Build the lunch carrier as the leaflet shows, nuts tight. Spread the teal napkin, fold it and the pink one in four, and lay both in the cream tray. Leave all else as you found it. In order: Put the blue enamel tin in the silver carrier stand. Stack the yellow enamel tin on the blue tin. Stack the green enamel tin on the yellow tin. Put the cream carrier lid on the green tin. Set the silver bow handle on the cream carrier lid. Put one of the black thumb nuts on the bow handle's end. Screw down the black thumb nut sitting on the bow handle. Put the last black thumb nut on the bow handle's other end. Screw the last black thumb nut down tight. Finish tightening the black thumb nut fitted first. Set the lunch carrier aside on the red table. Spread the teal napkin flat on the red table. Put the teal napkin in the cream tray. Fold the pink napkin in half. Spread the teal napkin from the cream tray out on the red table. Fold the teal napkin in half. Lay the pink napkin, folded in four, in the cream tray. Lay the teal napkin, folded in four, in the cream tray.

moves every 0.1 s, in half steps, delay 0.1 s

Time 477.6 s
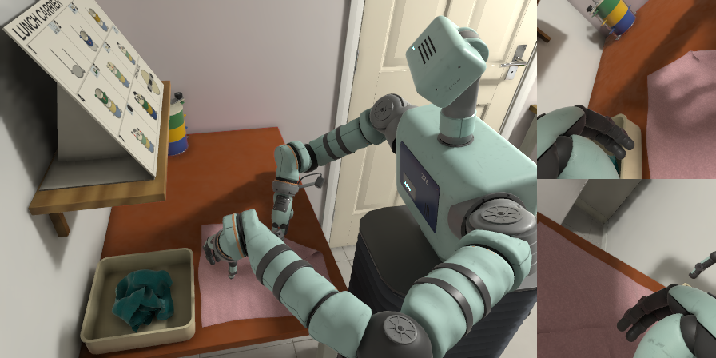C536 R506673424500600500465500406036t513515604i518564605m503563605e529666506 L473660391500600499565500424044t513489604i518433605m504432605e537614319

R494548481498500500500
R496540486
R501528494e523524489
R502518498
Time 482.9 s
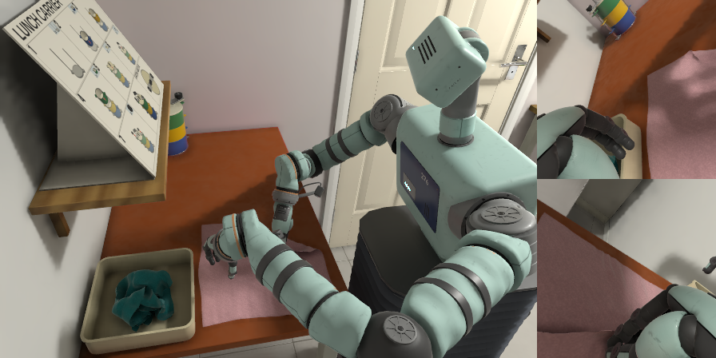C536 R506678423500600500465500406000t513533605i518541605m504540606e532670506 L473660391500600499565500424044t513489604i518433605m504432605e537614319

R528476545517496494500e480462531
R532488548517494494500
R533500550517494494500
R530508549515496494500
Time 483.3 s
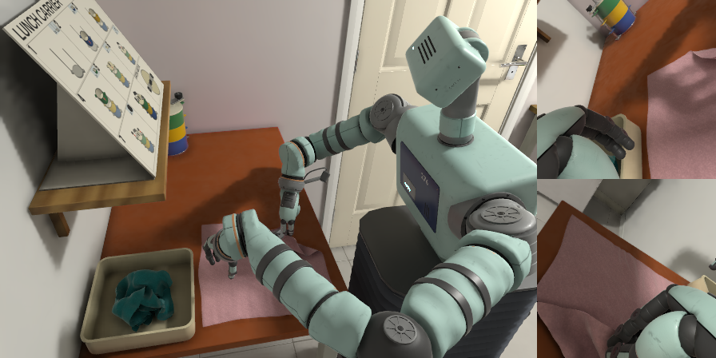C536 R512674433503599512469513406000t513533605i518541605m504540606e528662513 L473661391500600499565500424044t513489604i518433605m504432605e537615319

R530514545515496494500
R527518539513496494500
R522522533512496496500e517502520
R520524528512496496500e516508514
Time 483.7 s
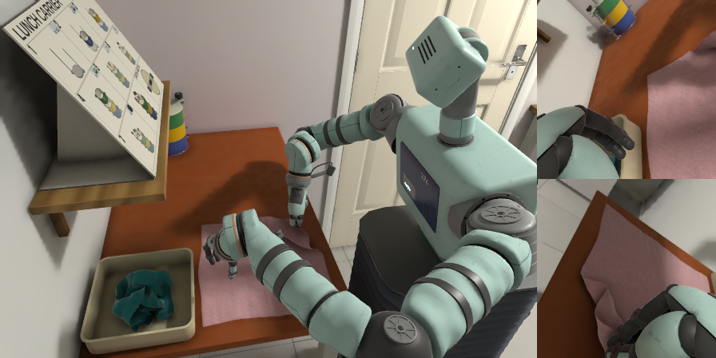C536 R518677444506597523473524407000t513533605i518541605m504540606e530658522 L473660391500600499565500424044t513489604i518433605m504432605e537615319

R517524524512498496500e513506510
R515524520510498497500
R512520517508496497500
R507510509
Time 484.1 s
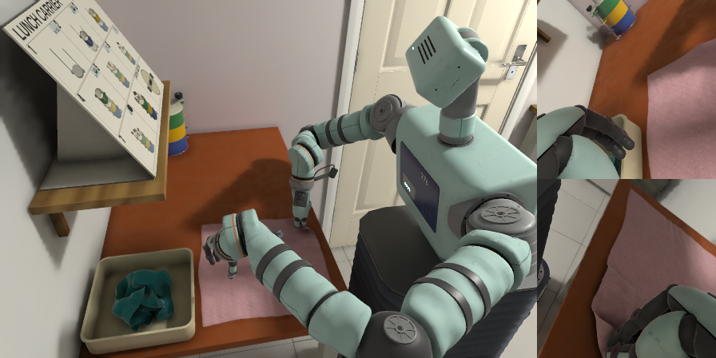C536 R522683449508595531476532408000t513533605i518541605m504540606e534659525 L473660391500600499565500424044t513489604i518433605m504432605e537614319

hold
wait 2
Rt500506498i499498499m500498498
Rt500498499i500507501m500507499
Rt499488500i501516501m500515500
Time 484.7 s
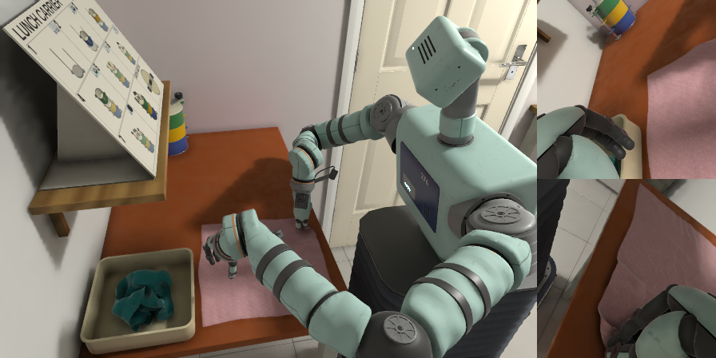C536 R522685451508594533477534409000t513533605i518541605m503540606e535659525 L473660391500600499565500424044t513489604i518433605m504432605e537615319

R502496500t499485500i501518501m500517500
Ri500514500m500514500
Rm500509499
Ri499504500
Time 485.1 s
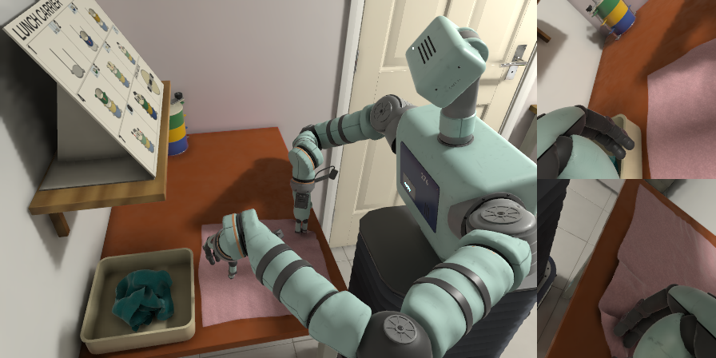C536 R522685451508594533477534409025t512520605i518558606m503557606e535659525 L473660391500600499565500424044t513489604i518433605m504432605e537615319

Ri499503500
Ri500503500
Ri500503500
Ri500503500
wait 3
R502496502
hold
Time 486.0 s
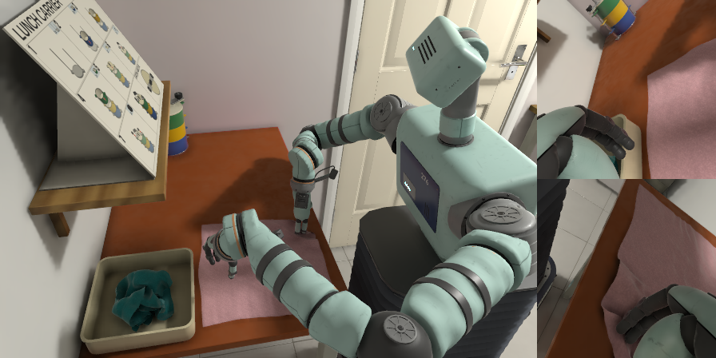C536 R522685451508594533477534409030t512518605i517561605m503560605e535659525 L473660391500600499565500424044t513489604i518433605m504432605e537615319

R502496500
hold
R502492500498498500500
R502482500494492503500i500499500
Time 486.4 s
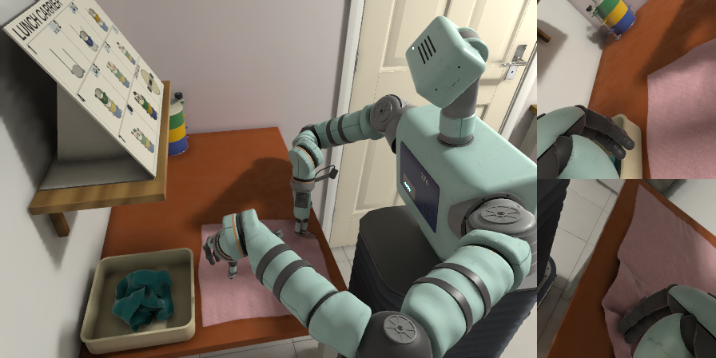C536 R522684451508594533477534409030t512518605i517562605m503560605e534659526 L473660391500600499565500424044t513489604i518433605m504432605e537615319

R504470501490486503500
R504460503486482502500
R502458502484482502500
R502466502488486502500e505500505
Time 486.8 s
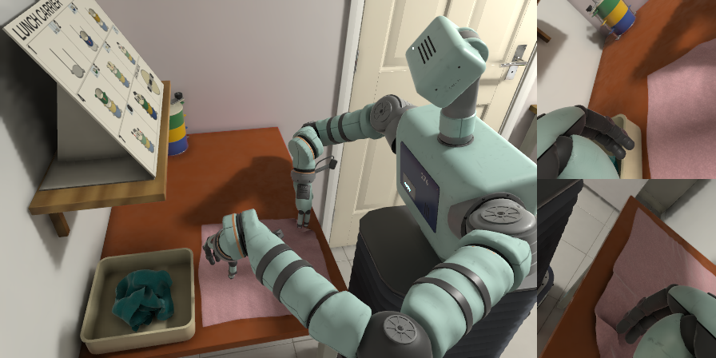C536 R523678451504597525487525404030t512518605i517561605m503560605e535657528 L473660391500600499565500424044t513489604i518433605m504432605e537615319

R504480501494490501500
R502490500
hold
R502498500
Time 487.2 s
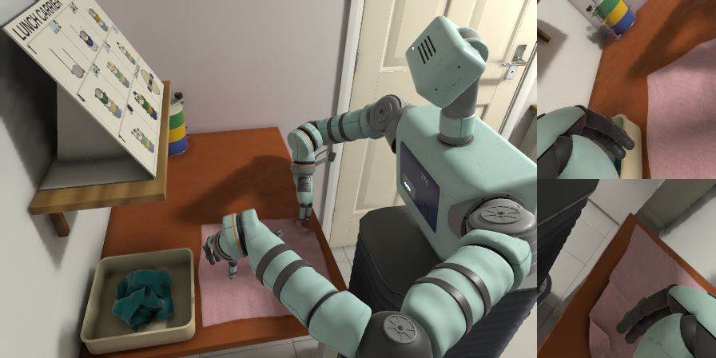C536 R523674451501598521493521402030t512518605i517561605m503560605e535657529 L473660391500600499565500424044t513489604i518433605m504432605e537615319

hold
hold
R502500484496498501500t500497499i500502500m500503500 L500508512500504500500
R502502466492496501500t500493499i500506500m500507500 L495518527500508500500
R502506449488494502500t500493500 L493530539502512500500
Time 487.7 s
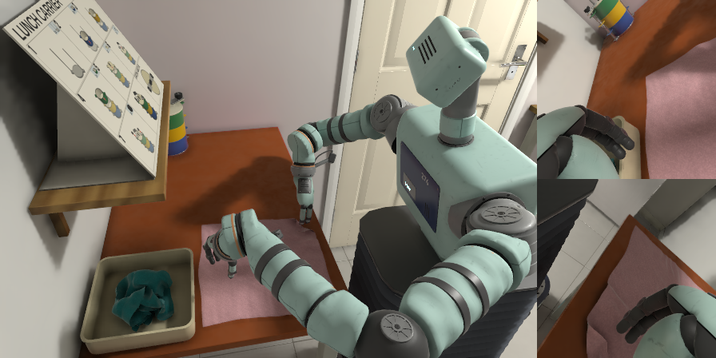C536 R523675448501598519494519402032t512517604i517562605m503562605e535658528 L473662393500600499564500423044t513489604i518433605m504432605e537615320

R502508437486492500500e493542444 L492536545502516500500
R502508433486492500500i500502500e496544438 L490540550500518502500
R502506433486492502500e500542439 L490538552500518502500
R504506433484490502500 L490538550502516500500
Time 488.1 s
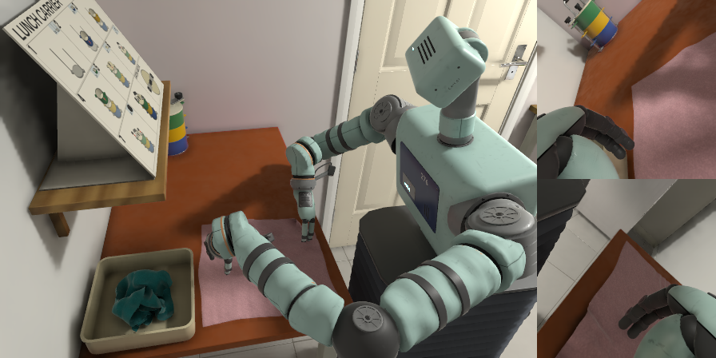C536 R523677435501600510499510400044t512511605i517567605m503567605e533665517 L470671403500600500554500416044t513489604i518433605m504432605e531622327

R504508435484490502500 L492536547502516500500
R502506449488494502500 L493528537502512502500
R502502466492496501500 L497518527500508502500
R504500483 L500508514500504502500
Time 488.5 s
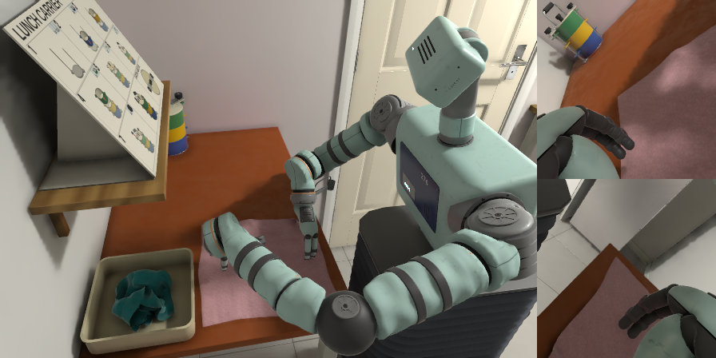C536 R523679422500600500505500400044t512511605i517567605m503567605e534672505 L468678412500600501544501410044t513489604i518433605m504432605e527628337

R503498496498500500500 L502500504
hold
hold
hold
hold
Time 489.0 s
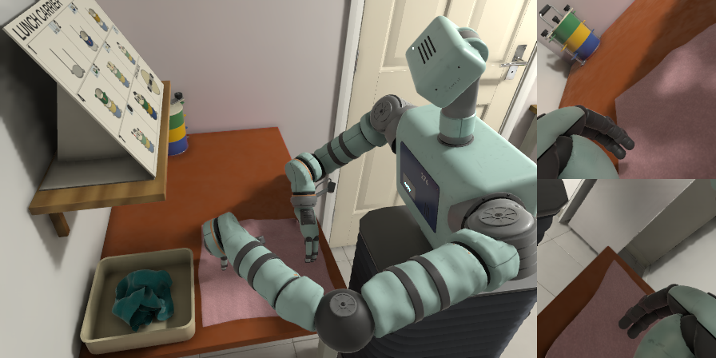C536 R523679420500600499506499400044t512511605i517567605m503567605e535673504 L467679413500600501543501410044t513489604i518433605m504432605e527630339

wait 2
L504498498
hold
L502496500
hold
Re495492505
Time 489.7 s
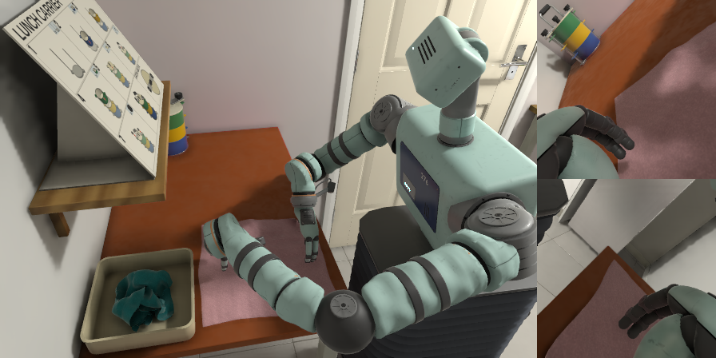C536 R523679420500600499506499400044t512511605i517567605m503567605e535673504 L468679413500600501544501410044t513489604i518433605m504432605e527630339

Re477470523
Re464448535
Re462440537
Re471450528
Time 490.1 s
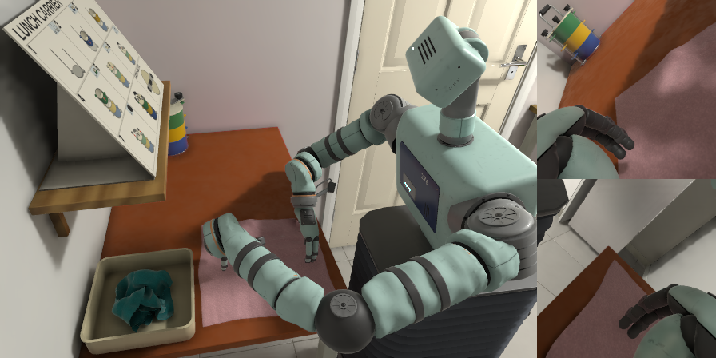C536 R523679420500600499506499400044t512511605i517567605m503567605e530667508 L468679413500600501543501410044t513489604i518433605m504432605e527630339

hold
hold
R502500500 L502500500
R502512500 L502510500
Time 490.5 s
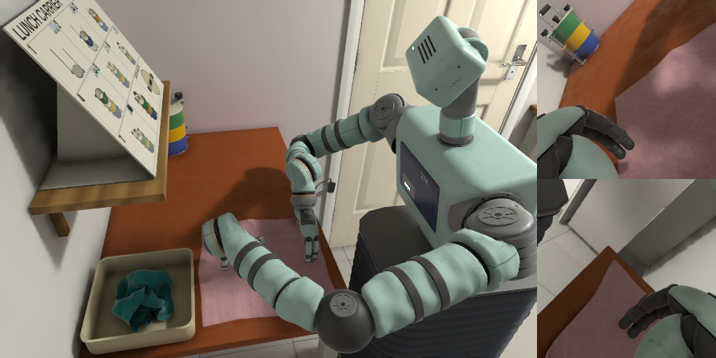C536 R523679420500600499506499400044t512511605i517567605m503567605e526661512 L467679413500600501543501410044t513489604i518433605m504432605e527630339

R502524500 L502522502498502500500
R502524500 L502524502
R502520500 L502520500
R502516500 L502516500
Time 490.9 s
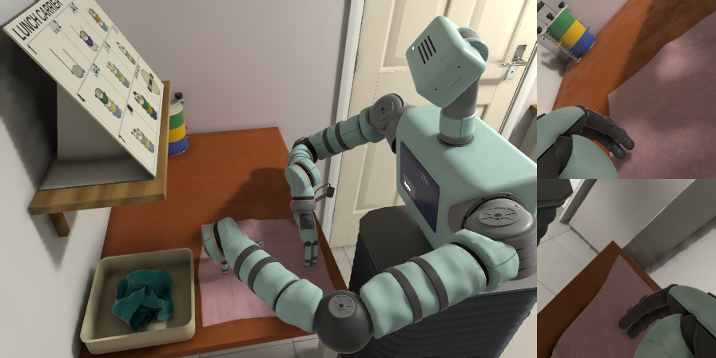C536 R523684420500600499506499400044t512511605i517567605m503567605e529663512 L467684413500600500543500410044t513489604i518433605m504432605e527632340

R502514500 L502512500
L502506500
hold
Rt501500500
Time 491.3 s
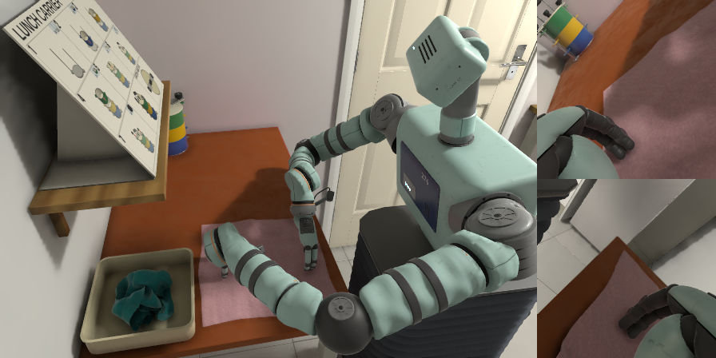C536 R523686420500600499506499400044t512511605i517567605m503567605e530665512 L467686413499600501543501410044t513489604i518433605m504432605e528634340

R500502500t502500500
R500502500500500500500t501504500i500497500m500498500 Lt500497500i500503500m500503500
Rt501505500i500495500m500495500 Lt500495500i500505500m500505500
hold
Rt501505500i500495500m500495500 Lt500495500i500505500m500505500
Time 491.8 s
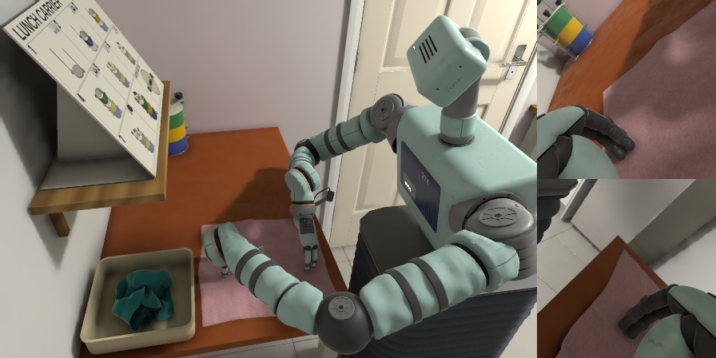C536 R523686420500600500506500400042t512511604i517566605m503566605e530665512 L467686413499600500543501410041t513488604i518434605m503434605e527634341

Ri500495500m500496500 Lt500495500i500505500m500505500
Rt500505500i500495500m500496500 Li500505500m500505500
Ri500495500m500496500 Lt500496500i500505500m500505500
Rt500505500i500495500m500496500 Lt500496500i500505500m500505500
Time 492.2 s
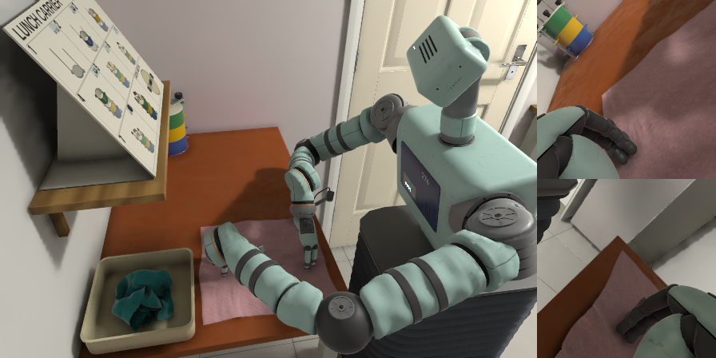C536 R523686420500600500506500400034t512514604i517560605m503560605e530665512 L467686413500600500543501410032t513484604i518440605m504440605e527634341

Rt501505500i500495500m500496500 Lt500496500i500505500m500505500
Rt501505500i500495500m500496500 Lt500495500i500505500m500505500
Rt501505500i500495500m500496500 Lt500495500i500505500m500505500
Rt500506500i501495500m500496500 Lt500495500i500505500m500505500
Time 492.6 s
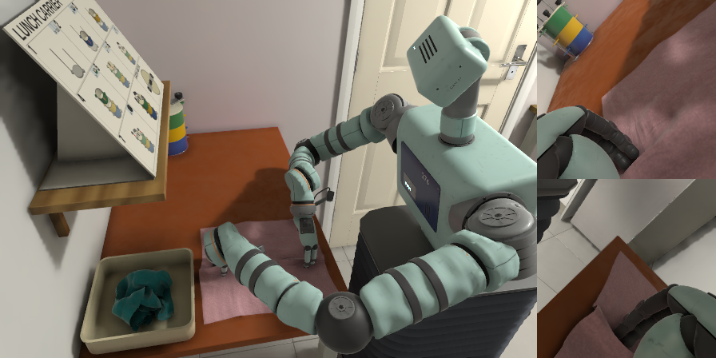C536 R523686420500600500506500400026t512517605i517555605m503556605e530665512 L467686413500600500543500410024t513482605i517445605m504446605e527634341

Ri501495500m500496500 Lt500494500i500505500m500505500
Rt500506500i500495500m500495500 Lt499494500i500506500m500505500
Rt501506500i500494500 Lt499494500i500506500m500505500
Rt501506500i500494500m500495500 Lt499494500i500506500m500505500
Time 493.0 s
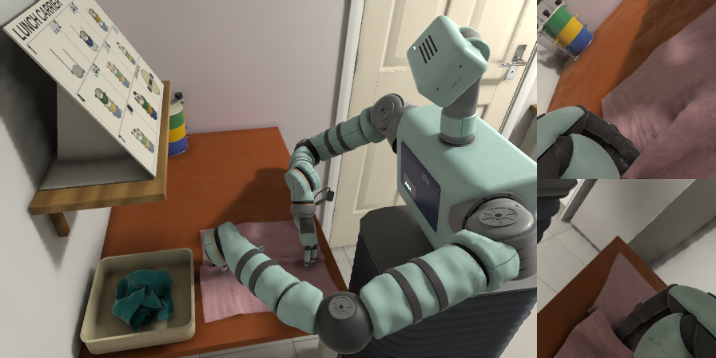C536 R523686420500600500506500400016t512521605i518549606m503551605e530665512 L468686413500600500543500410014t513478605i517451606m504452605e527634341

Rt501506500i500494500m500495500 Lt499493500i500506500m500505500
Rt500506500i500494499m500495500 Lt499493500i500506499m500505500
Rt500507500i500493498m500495500 Lt499496499i500507498m500506500
Rt500507499m500495500 Lt500494499i500503499m500501500
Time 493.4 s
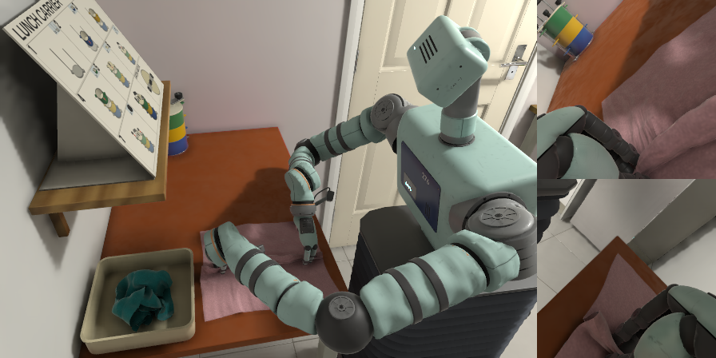C536 R523686420500600499506500400006t512526605i518544606m503545605e530665512 L468686413500600500543500410004t513474606i518456606m504457606e527634341

Rt501502499m500495500 Lt501490497i499506498m500502498
Rt501504499i499499500m500498500 Lt501489497m500502498
Rt501508498i499496499m500499499
Rt502511497i499495498m500499498 Li500505498
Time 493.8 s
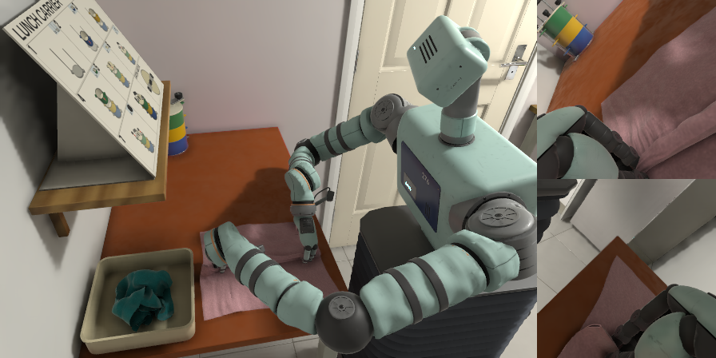C536 R523686420499600499506500400001t512528605i518541605m503541606e530665512 L468686413500600500543500410000t513471605i517459605m503459605e527634341

hold
hold
R502502500
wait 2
R502486500 L502486500
R502470500 L502470500
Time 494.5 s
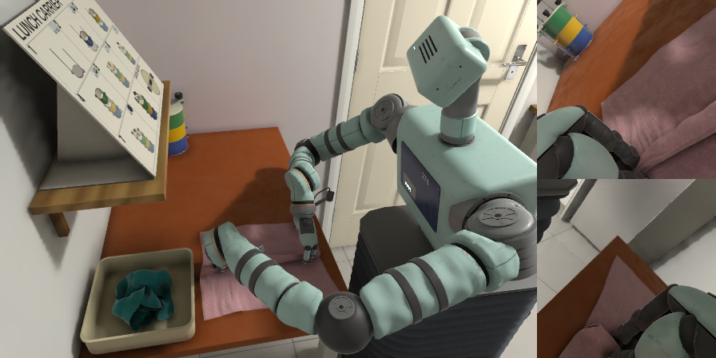C536 R523686421499600499506499400000t511530604i518541605m503542605e530665512 L468686413500600500543500410000t513471605i518459605m503459605e527634341

R502458500 L502456500
R504452499 L504450499
R504456499 L502454498
R502466500 L502466500502500500500
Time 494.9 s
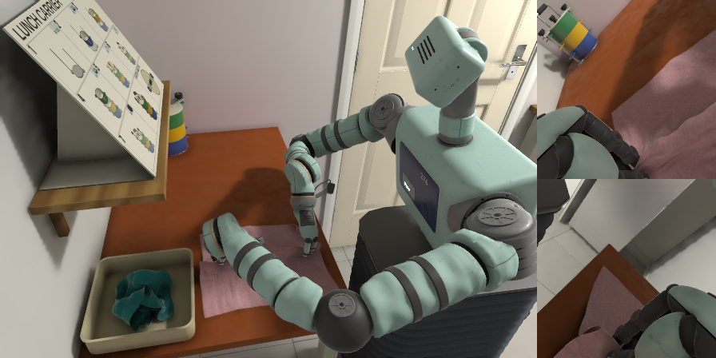C536 R523679420500600499506499400000t512530604i518541605m503542605e526659512 L467679413499600500543501410000t513471605i518459605m503459605e527629339

R502480500 L502480500
hold
hold
hold
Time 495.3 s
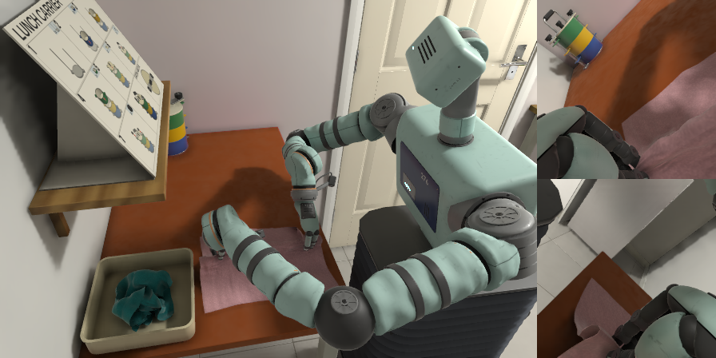C536 R523674420500600499506499400000t512530604i518541605m503542605e523656512 L467674413500600501543501410000t513471605i518459605m503459605e527627339

hold
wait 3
R502480502 L502478502
R501458506500498500500e486478500 L501456504500498500500
R499438508 L499438504
